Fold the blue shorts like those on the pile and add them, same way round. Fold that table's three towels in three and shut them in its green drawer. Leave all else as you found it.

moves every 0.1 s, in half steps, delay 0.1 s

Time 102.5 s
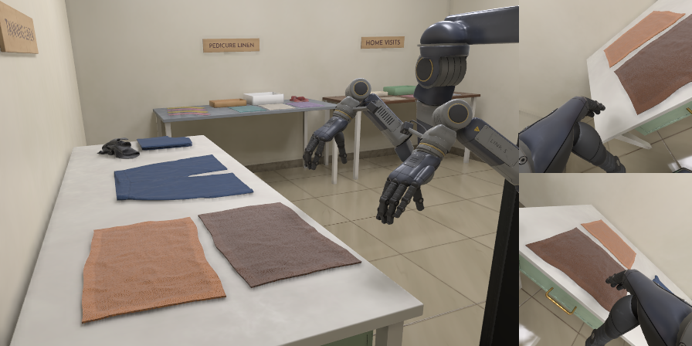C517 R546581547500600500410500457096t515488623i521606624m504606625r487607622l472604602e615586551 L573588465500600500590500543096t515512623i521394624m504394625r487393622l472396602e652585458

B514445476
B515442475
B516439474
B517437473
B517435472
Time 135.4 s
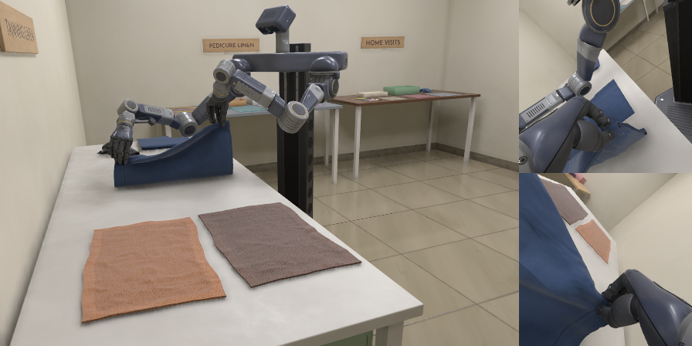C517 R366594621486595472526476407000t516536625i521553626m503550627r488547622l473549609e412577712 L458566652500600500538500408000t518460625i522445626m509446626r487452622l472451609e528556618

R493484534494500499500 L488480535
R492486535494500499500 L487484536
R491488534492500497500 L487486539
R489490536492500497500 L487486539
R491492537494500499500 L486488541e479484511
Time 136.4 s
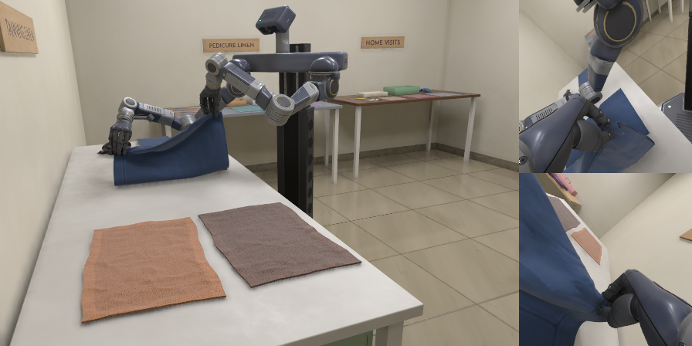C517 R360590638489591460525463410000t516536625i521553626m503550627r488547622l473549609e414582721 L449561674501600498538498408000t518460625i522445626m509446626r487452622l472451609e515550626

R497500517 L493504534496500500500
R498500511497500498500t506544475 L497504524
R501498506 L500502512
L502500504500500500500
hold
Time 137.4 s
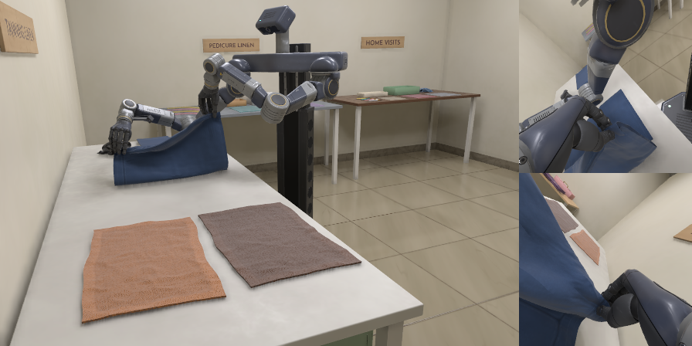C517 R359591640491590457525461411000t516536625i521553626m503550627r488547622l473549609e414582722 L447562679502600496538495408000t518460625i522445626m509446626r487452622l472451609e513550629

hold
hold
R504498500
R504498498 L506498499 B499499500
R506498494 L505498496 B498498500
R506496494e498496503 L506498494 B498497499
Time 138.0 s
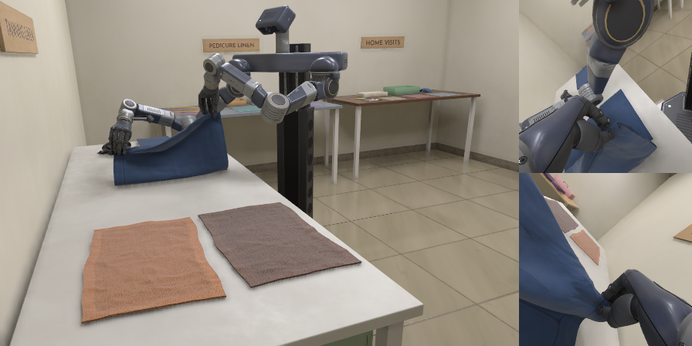C517 R359591640491590457525461411000t516536625i521553626m503550627r488547622l473549609e414582723 L448562679502600496538496408000t518460625i522445626m509446626r487452622l472451609e513550629

R507496493 L507500493 B497496499
R506496490 L508500491 B496496499
R511498486 L509498489498498499500 B496495499
R511498486499500502500 L511496486 B495494499
R511498483 L511498483 B495493499
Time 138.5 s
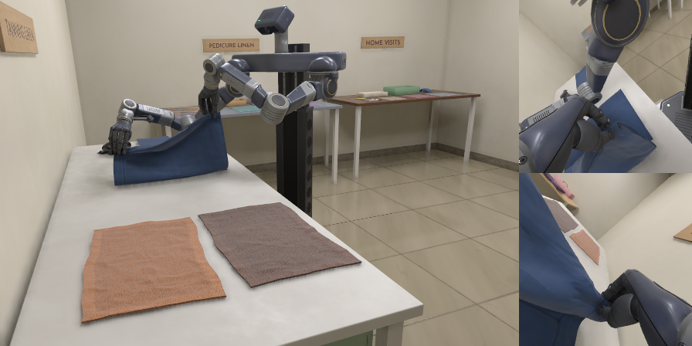C517 R359591640490590457525461411000t516536625i521553626m503550627r488547622l473549609e412582726 L448562679502600495539495408000t518460625i522445626m509446626r487452622l472451609e513550630

R512498481 L512500484 B494493499
R513498480 L513498482 B493492499
R514498478 L514498478 B493491499
R515496476 L514498478 B493491498
R516498474500498500500 L515498476 B492490498
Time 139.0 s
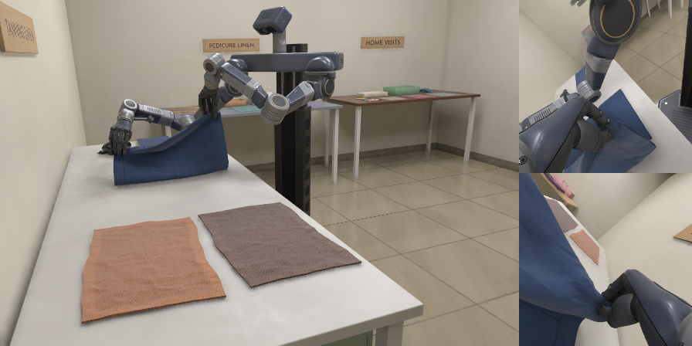C517 R359591640490590457524461411000t516536625i521553626m503550627r488547622l473549609e410582729 L448562679502600495538495408000t518460625i522445626m509446626r487452622l472451609e513551633

R517498473 L516498474500498500500 B491490498
R515496472 L516498474 B491489498
R518496471 L516498474e518500485 B491489498
R518498471 L517498473e518498485 B490488498
R517498468 L516498470e517500487 B490488498
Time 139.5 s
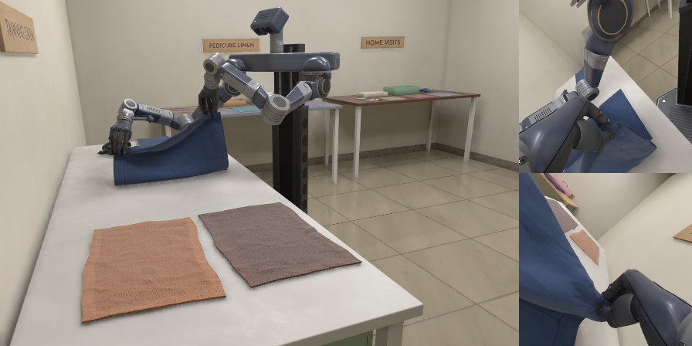C517 R359591640490590457524461411000t516536625i521553626m503550627r488547622l473549609e408582733 L448562679502600495538495408000t518460625i522445626m509446626r487452622l472451609e514552637

R517498468 L517498471500498500500e519506488 B490488498
R518498466499498502500 L518500469e519506488 B489488498
R520498466 L518500469e519502488 B489487498
R520496466 L518498469 B489487498
R518496466500500500500 L518498469 B490487497
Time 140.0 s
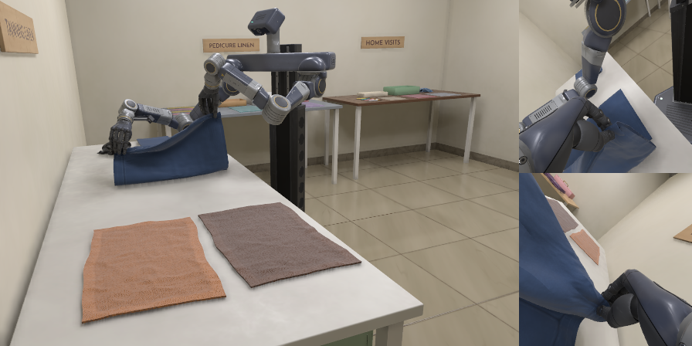C517 R359591641490590457525461412000t516536625i521553626m503550627r488547622l473549609e404581737 L448562679502600495538495408000t518460625i522445626m509446626r487452622l472451609e515553642

R519498467 L517498468 B489487497
R519498467 L516498468500498500500 B489487498
R520498465500498500500 L518498469 B489487498
R519496467 L520498470 B490487498
R517496466 L518498469 B490487498
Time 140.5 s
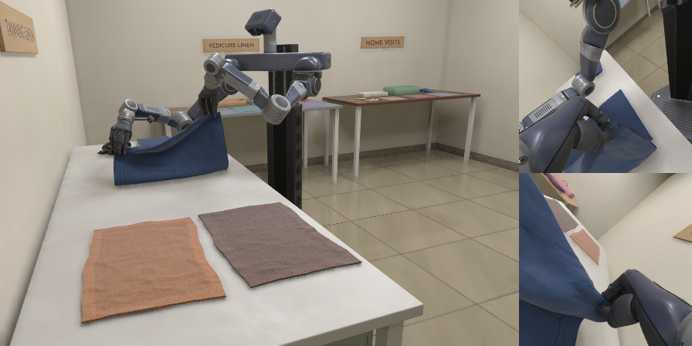C517 R359591641490590458525461411000t516536625i521553626m503550627r488547622l473549609e401579741 L448562679502600495538495408000t518460625i522445626m509446626r487452622l472451609e515554648

R517498466 L517498471 B490487498
R518498469 L517498471500498500500 B490488498
R518496469 L516498472 B490488498
R517496470499498502500 L518498473 B490489498
R518498473 L517498475 B491489498
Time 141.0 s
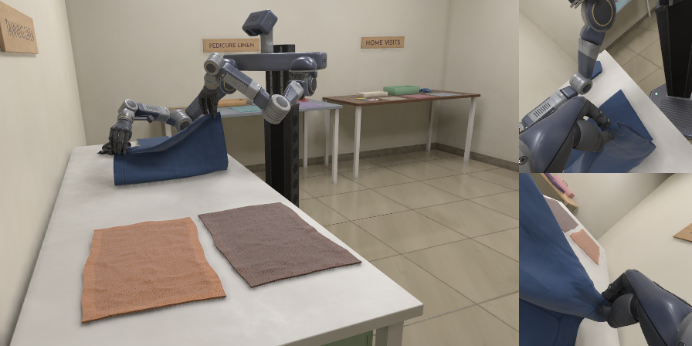C517 R359591641490590458524461411000t516536625i521553626m503550627r488547622l473549609e398577744 L448562679502600496539495408000t518460625i522445626m509446626r487452622l472451609e515554654

R517498475 L515498474 B491490498
R516498472 L514500476 B492490498
R514498476 L514500478 B492490498
R514496478 L514498478 B493491498
R512498479 L513498480500498500500e514494492 B493492499
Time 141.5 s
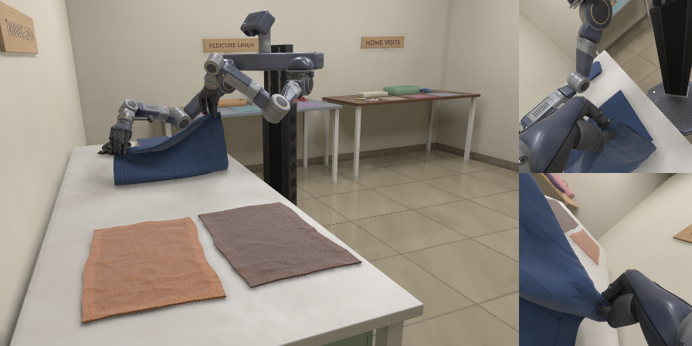C517 R359591641490590457524461411000t516536625i521553626m503550627r488547622l473549609e397575747 L448562680502600496538495408000t518460625i522445626m509446626r487452622l472451609e514554659

R513496480 L511498484 B494493499
R512498482 L511498483 B494493499
R510498485500498500500 L510498485 B495494499
R509496487 L509498489 B496494499
R508496490 L508498490 B496495499
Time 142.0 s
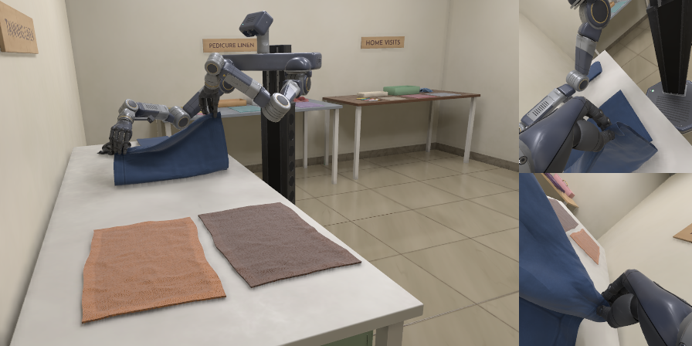C517 R359591641490590457525461411000t516536625i521553626m503550627r488547622l473549609e396573748 L448562680502600496538495408000t518460625i522445626m509446626r487452622l472451609e515553662

R507498492 L507498492 B497496499
R506498494 L506498494 B497497499
R507498495e497492496 L507498495
R506498497 B499499500
hold
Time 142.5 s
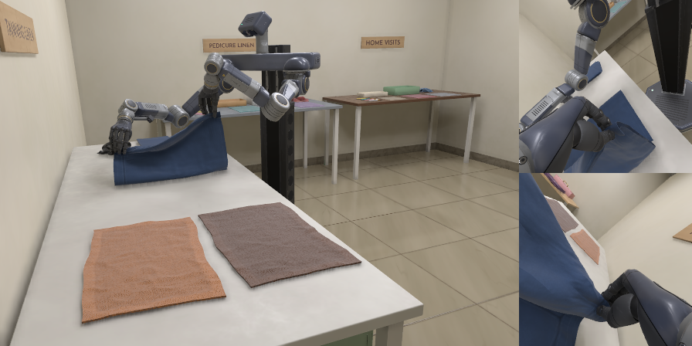C517 R359591642490590457524461411000t516536625i521553626m503550627r488547622l473549609e395572750 L448562680502600496538495408000t518460625i522445626m509446626r487452622l472451609e515553663

L503500499
hold
hold
hold
hold
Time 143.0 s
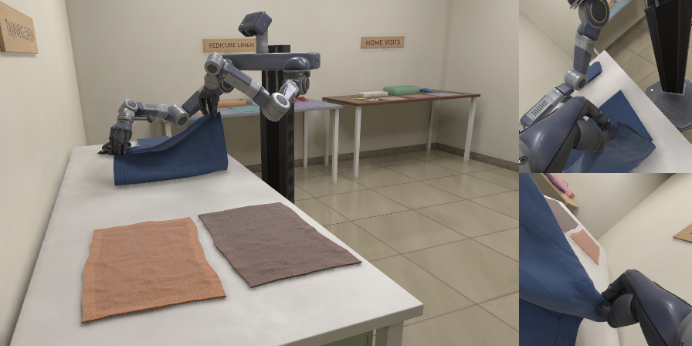C517 R359591642490590457524461411000t516536625i521553626m503550627r488547622l473549609e395572750 L448562680502600496538495408000t518460625i522445626m509446626r487452622l472451609e515553663

hold
hold
hold
hold
hold
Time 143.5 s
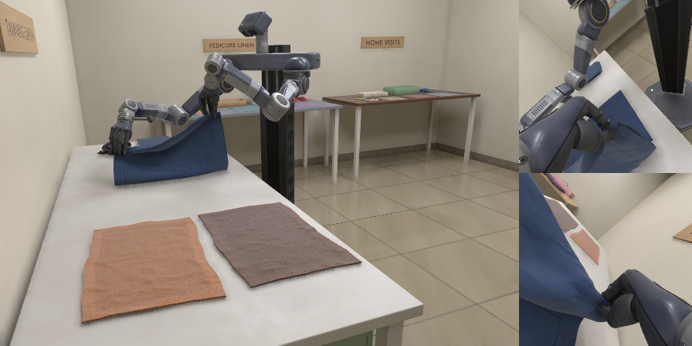C517 R359591642490590457524461411000t516536625i521553626m503550627r488547622l473549609e395572750 L448562680502600496538495408000t518460625i522445626m509446626r487452622l472451609e515553663

hold
hold
R501498507498500499500 L499500511498500499500
R497500514496500500500 L495502522496500500500e498492499
R492504523494500499500 L490506535492500498500e500482496
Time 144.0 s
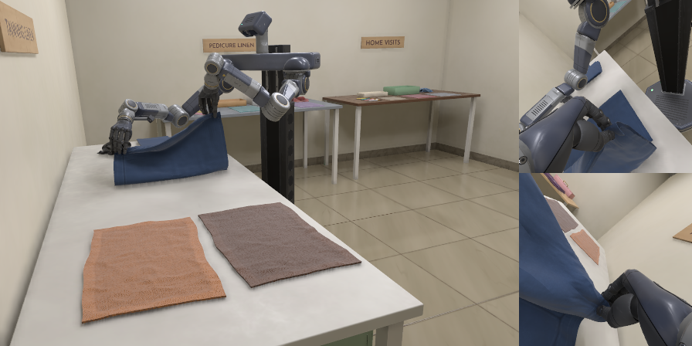C517 R359591642490590457524460412000t516536625i521553626m503550627r488547622l473549609e395573751 L447562681503600495538494408000t518460625i522445626m509446626r487452622l472451609e514552663

R491506529492500498500 L487508545490500497500e497478496
R490506531490500497500 L487510548490500497500e495476497
R491508529490500497500 L487512545492500498500e495474497
R493508526490500497500 L488514543492500498500e491476500
R494508524492500498500 L489516542492500498500e484484505
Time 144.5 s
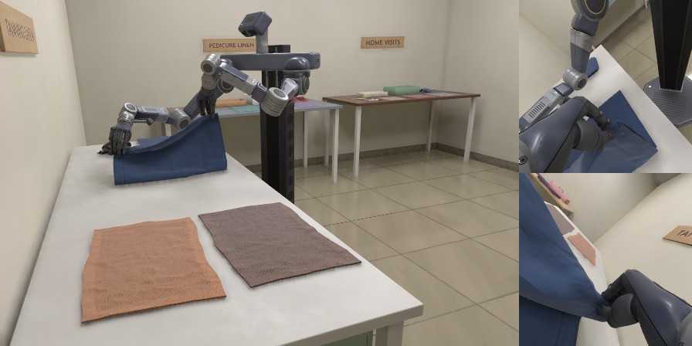C517 R356593649492586450523453415000t516536625i521553626m503550627r488547622l473549609e396578756 L443565691505599487538486408000t518460625i522445626m509446626r487452622l472451609e513547662

R492510523492500498500 L489520542492500498500
R493510521492500498500 L490522540493498496500
R494512519492500498500 L492526539493498496500
R494512519492500498500 L490528538492500498500
R497514519492500498500 L491530536492500498500
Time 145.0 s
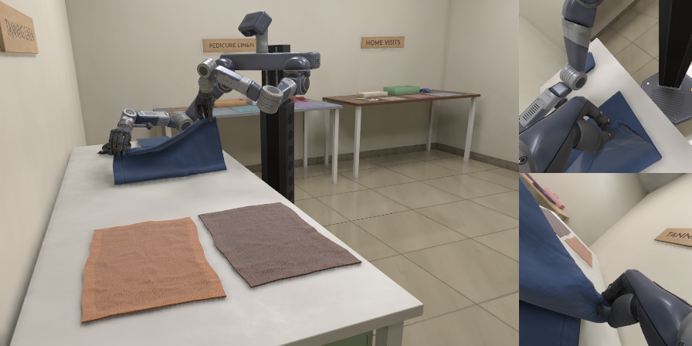C517 R353596655494582443522445419000t516536625i522553626m503550627r488547622l473549609e398584760 L439572703509597479538477410000t518460625i522445626m509446626r487452622l472451609e507546665

R498512517492500498500 L491532536492500498500
R498512517492500498500 L492534535492500498500
R496514516492500498500 L493534533492500498500
R496514516492500498500 L494532531495500497500e483502511
R497514514494500499500 L495534529495500497500
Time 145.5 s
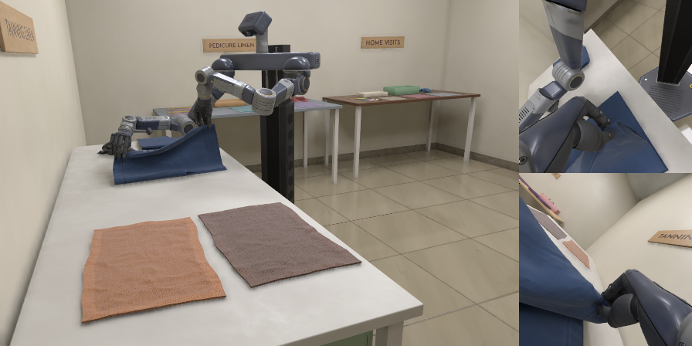C517 R351600659496577437521439424000t516536625i522553626m503550627r488547622l473549609e401587762 L437581712512595472537469412000t518460625i522445626m509446626r487452622l472451609e501548669

R498514512494500499500 L494534528494500499500
R498514512494500499500 L494536528494500499500
R498516512494500499500 L495538527494500499500
R498516512494500499500 L495538525496500500500
R498514512494500499500 L495540525496500498500e485524519
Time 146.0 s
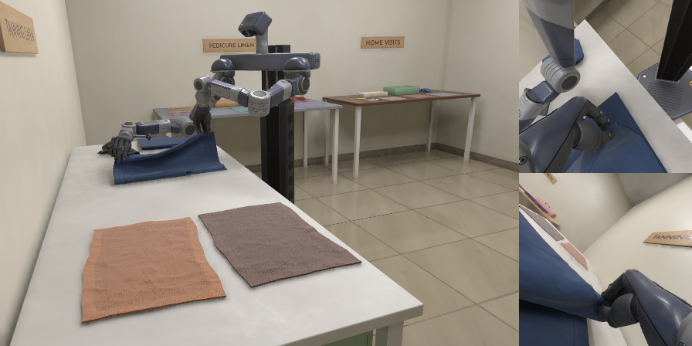C517 R350605662497574432520434428000t515536625i522553626m503550627r487548622l473549609e402589763 L434592719514593466536464414000t518460625i522445626m509446626r487453622l472451609e497551673

R499514511494500499500 L496540523495500497500
R499516511494500499500 L496542523494500499500
R500516509496500500500 L497542521494500499500
R499512506496500500500 L499534515
R501508503 L499524511497500501500
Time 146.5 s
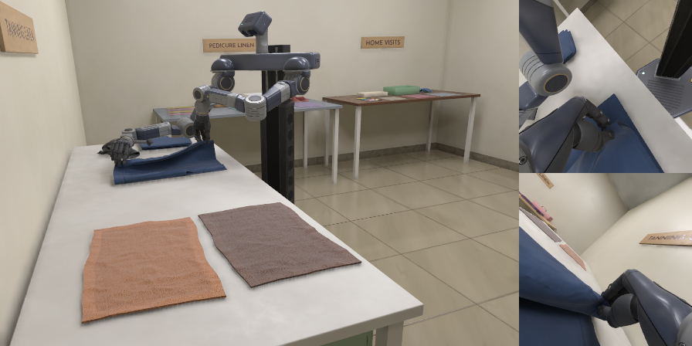C517 R349610665498570429519430431000t515537625i522553626m502550627r487548622l473549609e403590763 L433603725516591462535459416000t518460625i522445626m509446626r487453622l472451609e493556678

R504502502 L502512505
R504500502500500500500
hold
hold
hold
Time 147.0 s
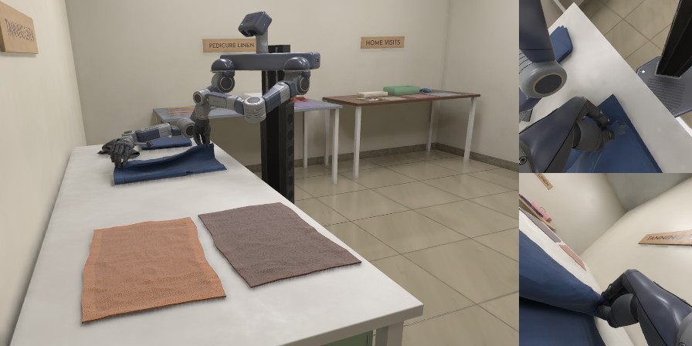C517 R349611665498569428519429432000t515537625i522553626m502550627r487548622l473549609e403590763 L432606726516591461535458416000t518460625i522445626m509446626r487453622l472451609e493557679

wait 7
L504502502
R504500502 L503508504
R503502504502500501500 L504516505499500497500
R503504504504500502500 L505520507
R503504504504500502500 L505520507
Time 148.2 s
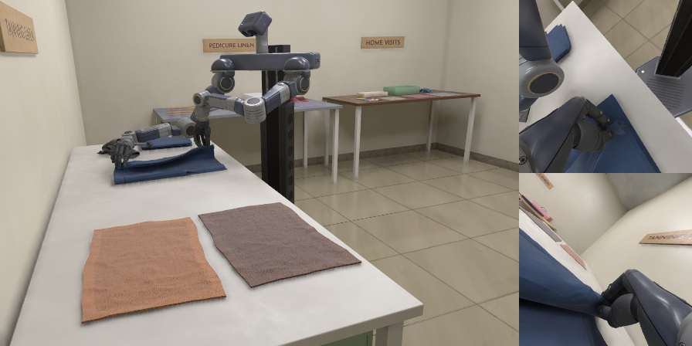C517 R348612665498570429520431431000t515537625i522553626m502550627r487548622l473549609e403590763 L433609726517590461535457416000t518460625i522445626m509446626r487453622l472451609e492559679

R503504504 L505520507
R504504502503500499500 L506520506
R505504503504500500500 L506520506
R504504502 L504516505
R503502504 L504512505
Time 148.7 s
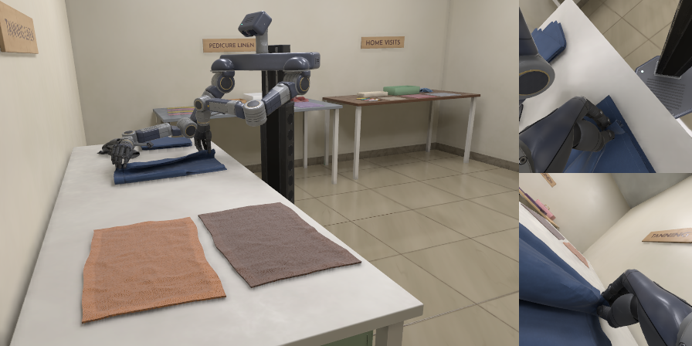C517 R349614666498572431520433429000t515537625i522553626m502550627r487548622l473549609e403590764 L433614728517590461535457416000t518460625i522445626m509446626r487453622l472451609e493562680

hold
hold
hold
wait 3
Rt505542477m503485491 Lt503458475i497526487m496514493
Rt503531485i498484492m502493494r499506500l498506501 Lt501471485i498515493m496507495r499493501l498494502
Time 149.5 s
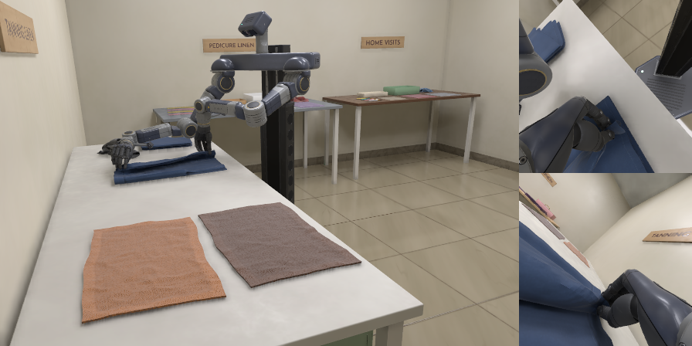C517 R349614666498572431520433429000t515537625i522553626m503550627r487548622l473549609e403590764 L433615728517590461535457416000t518460625i522445627m508446626r487453622l472451609e493562681

Rt501505497i499503499m501510498r500513501l498516502 Lt499498497i499496498m496492499r499486501l497484502
Rt500487500i500516500m501517499r499521500l500523501 Lt498519500i500480500m499480500r500479500l500475500
Rt500483500i501518499m501515499r500516499 Lt498524500i500481499m500483499r500480500
Rt500481501i501518499m501515499r501509499l501509499 L502500501t498524500i500484499m500486499r501487499
Rt500491500i500508499m500507499r501506499l501505499 Lt499510500i500495499m500495499r501492499l501494499
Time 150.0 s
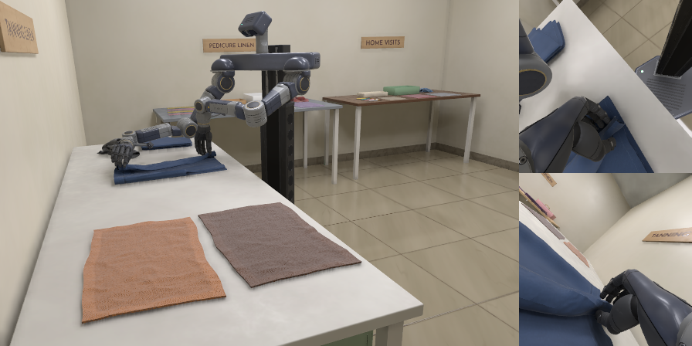C517 R349614666498572431520433429032t515523624i521571626m504569626r487568622l472572610e403590764 L433615728517590461535457416038t515480624i521426625m504427625r487429622l472426609e493562681

Rt500498500i500501500 Lt500502500i500499500m500499500
Rt500502500 Lt500498501i500501501
hold
Li500501500
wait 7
R499486511507498499500t500491500i500508500m500508500r500509500l500508500 L501482503505502503500t500508500i500492500m500492500r500492500l500493500
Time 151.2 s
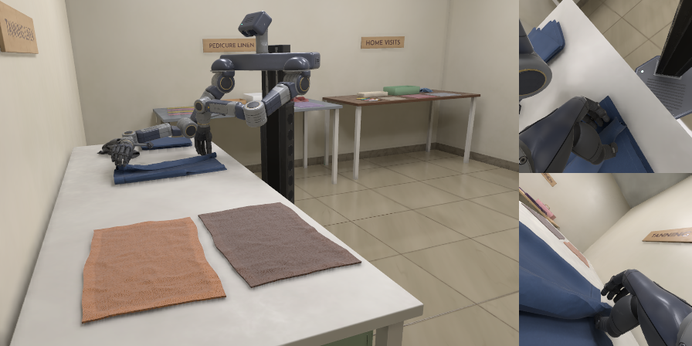C517 R349614666498572431520433429036t515522624i521572625m504572625r488572621l473575609e403590764 L433615728517590461535457416040t515481625i521426625m504426625r488425621l472423609e493562681

R495472522514496499500t500483500i500517500m500517500r500515501l500514500 L500464504511502506500t500517500i500484500m500483500r500484500l501487500e507490488
R492462527522494501500t500479500i500521500m500520500r500518501l500517498 L498454504517500507500t500519500i500482500m500481500r500482500l501485499e513492484
R493460526529494502500m500515500r500515500 L496454503520500509500r500487500e518500485
R500462521530496503500l500506498 L495464497520500509500l500495498e516504488
R512468516532498504500 L490474492517500507500i500498500
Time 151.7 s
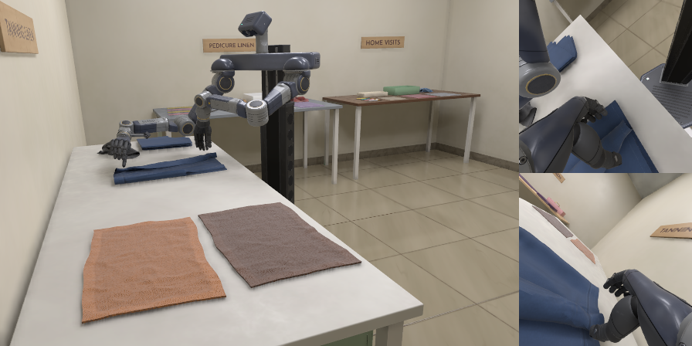C517 R347607672500584446523447418078t515501624i521593626m504593625r488592622l473592608e397585767 L432606729511596473536471411078t515500625i521407626m504406625r488406621l473408608e497561677

R520472513534498505500 L485478490517500507500
R528476515533498507500l500502499e481478510 L484480487517500507500l499497499
R536480517533500507500e483482511 L483484481515500506500
R545482518533500507500 L479486480515500506500
R551484519533500507500l500499500 L477488476514500508500
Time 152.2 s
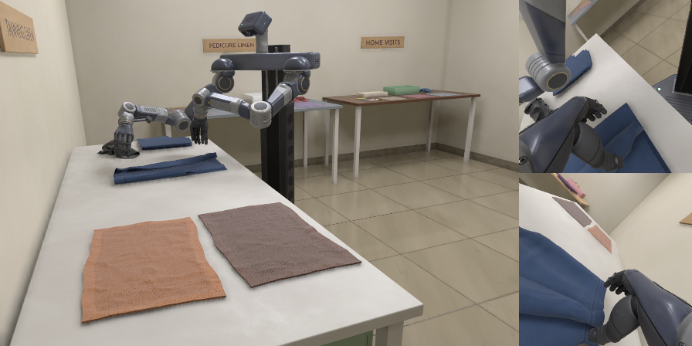C517 R353601678496597474526476406080t515499624i521594626m504594625r488594622l472596607e393581770 L427601726505599488537487408080t515501625i521406626m504406625r488405621l472405607e499563676

R554488518531500506500l500499501 L475492470514500508500
R549494515525498505500l500498501 L479494472513500505500
R539496512519498503500 L486498479510500503500
R521498507511500501500l500501500 L494500490
R508498502
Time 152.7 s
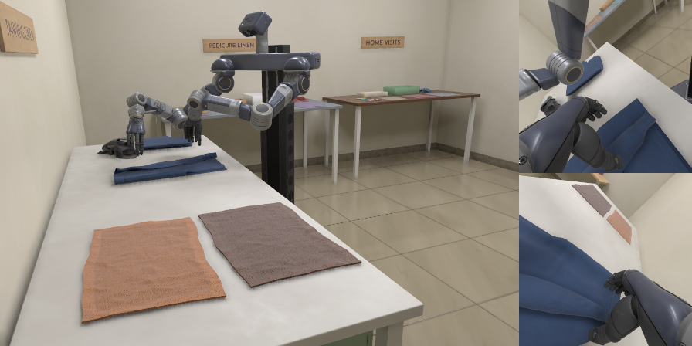C517 R365599682491600498527500404080t515499624i521594626m504594625r488594622l472594607e392580770 L421599719500600500538500407080t515501625i521406626m504406625r488405621l472404607e500564676

hold
hold
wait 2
R503496499
hold
R503498499
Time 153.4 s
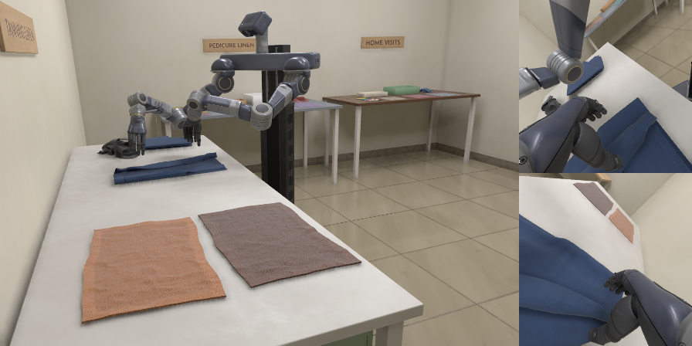C517 R365599682491600498527501404080t515499624i521594626m504594625r488594622l472596607e392579769 L420599719500600500538500407080t515501625i521406626m504406625r488405621l472404607e500564676

hold
hold
R504506502 L507506499
R504518502501500498500 L510516499
R504530500 L513528498501498503500
R503536499499500497500 L514536496
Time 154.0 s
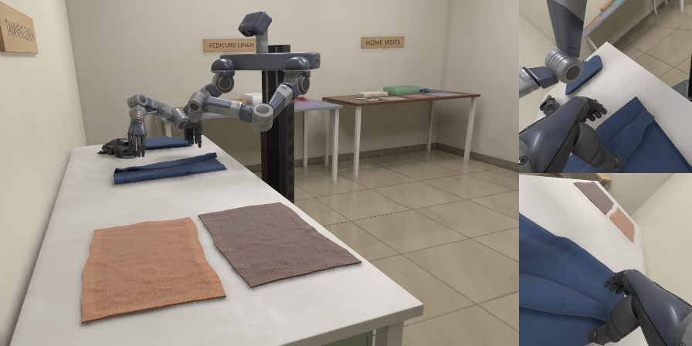C517 R365603682492600499527501404080t515499624i521594626m504594625r488594622l472596607e393581770 L422603719500600500538500408080t515501625i521406626m504406625r488405621l472404607e502567676

R504540500500500496500 L513540498e514516499
R503538499 L510540499
R502540501 L507542499
R504538502500500500500 L504540502
R504530502 L504532502
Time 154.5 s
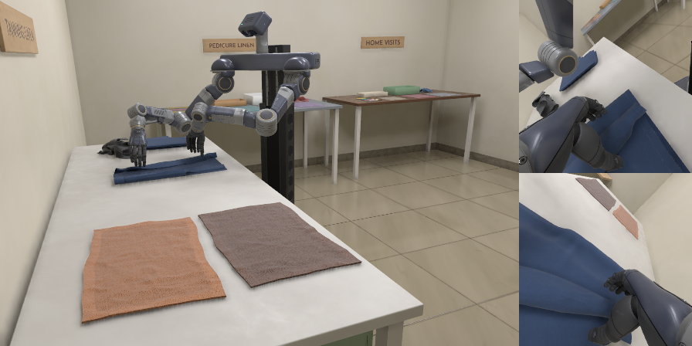C517 R365615682494600499527500404080t515499624i521594626m504594625r488594622l472596607e396585770 L423615718499600500539500408080t515501625i521406626m504406625r488405621l472404607e505572677

R502520501 L502522501
R502508501 L502512501
hold
hold
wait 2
R502498505 L502498505
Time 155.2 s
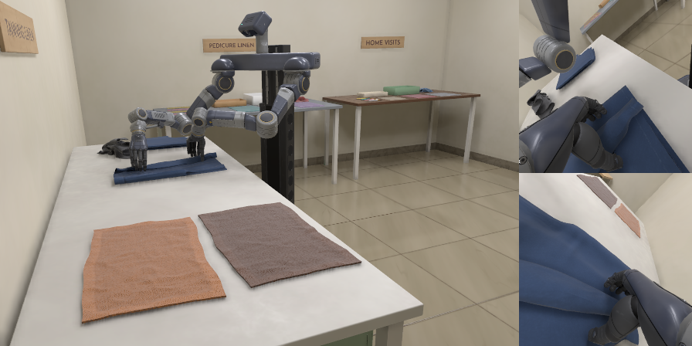C517 R365617682494600499527500404080t515499624i521594626m504594625r488594622l472596607e397586770 L423618719499600500539500408080t515501625i521406626m504406625r488405621l472404607e505574678

R500498509 L499498511
R496498516 L496498516
R496498520 L494498519
R495498522 L495498522
R495498522 L494498524
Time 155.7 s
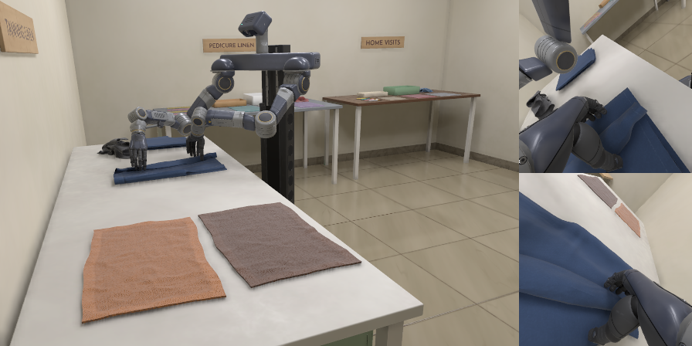C517 R364618686494600499527500404080t515499624i521594626m504594625r488594622l472596607e397587773 L422618722499600500538500408080t515501625i521406626m504406625r488405621l472404607e503574679

R495498522 L494498524
R495498522 L495498522
R495498522501500498500e495496513 L495498522
R493498521 L495498522
R493498521 L494500524
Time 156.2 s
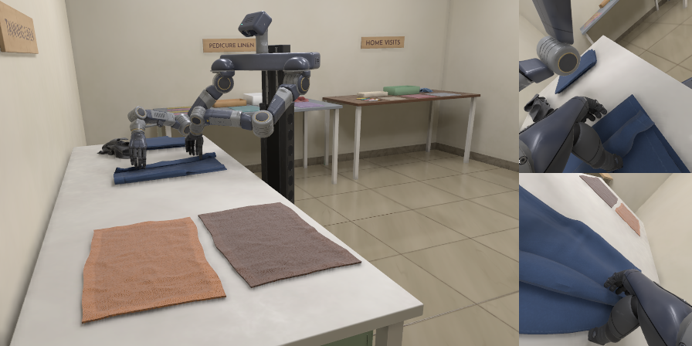C517 R362617692495600499527500404080t515499624i521594626m504594625r488594622l472596607e397587777 L420618728499600500539500408080t515501625i521406626m504406625r488405621l472404607e500573682

R496498520 L495500522
R498498517 L497498519501500498500
R498498512 L498498512
hold
hold
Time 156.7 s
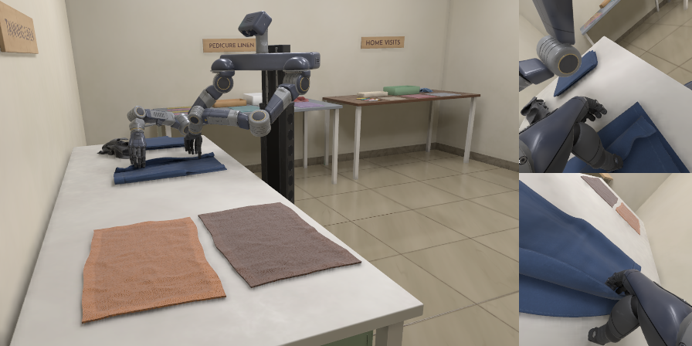C517 R360618696495600499527500404080t515499624i521594626m504594625r488594622l472596607e397588779 L418618733500600500538500408080t515501625i521406626m504406625r488405621l472404607e497573684

hold
R504498502
hold
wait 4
R500498504 L501500507
R497498510 L499500515
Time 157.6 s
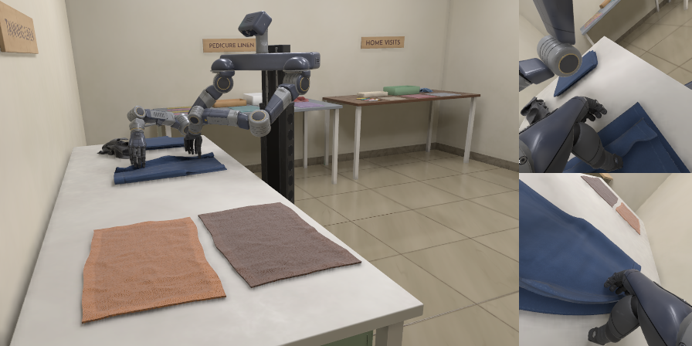C517 R360618696495600499527500404080t515499624i521594626m504594625r488594622l472596607e397588779 L418618733500600501539500408080t515501625i521406626m504406625r488405621l472404607e497573684

R493498517 L497498521499500502500e491494504
R491498520497498501500 L497498526e488492505
R489498519 L497500530
R489498519500500500500 L497500530
R489498519 L496500528
